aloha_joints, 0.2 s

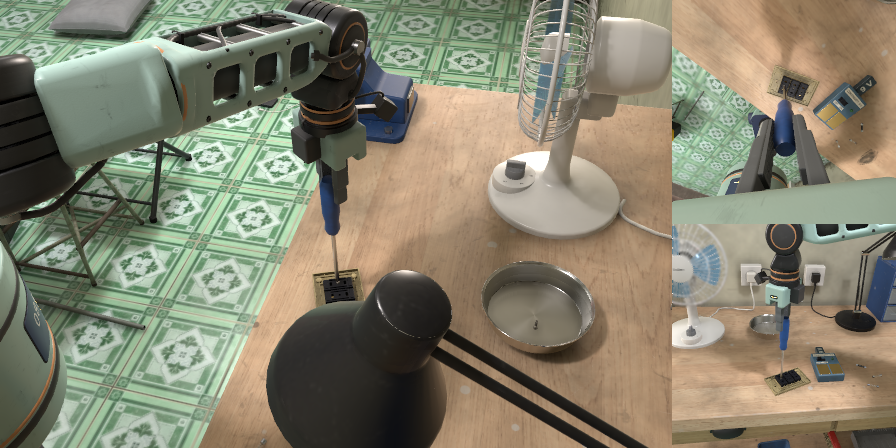R joints 63 65 76 97 -66 74 -161, 568 -182 180, -1 0 -100, 14 -99 0, 19. Torso joints 249. Camera 269 -782 775, 32 65 -69, 87 -49 -5
[1.107, 1.132, 1.320, 1.696, -1.149, 1.300, -2.808, 0.23, 0.249]

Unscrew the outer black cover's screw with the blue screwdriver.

[1.105, 1.130, 1.293, 1.706, -1.153, 1.264, -2.693, 0.00, 0.248]
